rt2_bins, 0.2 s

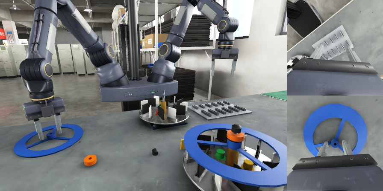R 401 -416 22, 0 0 -100, -46 89 0, 46. L 333 366 172, 0 0 -100, 62 78 0, 77. Base. Camera 975 -228 296, -92 26 -28, 28 96 -3

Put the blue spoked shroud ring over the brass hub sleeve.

0 128 128 126 128 129 128 240 128 128 128 128 128 128 76 128 128 128
